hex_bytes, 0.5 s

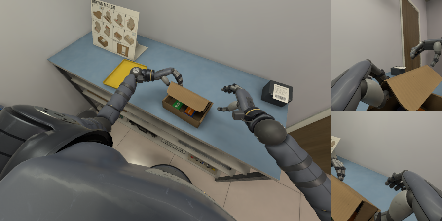R 245 453 319, -34 80 50, 29 -42 86, 70, tips 15 4 125, 21 89 125, 4 89 125, -13 90 122, -28 91 108. L 71 502 442, 75 55 -36, -66 62 -43, 2, tips 16 -33 123, 21 -52 125, 5 -50 124, -13 -46 122, -27 -49 109. Base. Head 26 60. Camera 1451, 0 87 50, 100 0 0

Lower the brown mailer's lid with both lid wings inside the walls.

AEC84C8B28FD48EA36442800800800800800800800800800800800800800800800800800800800800800FFF7E680280180080080080280C7F3800800800800800800800800800800800
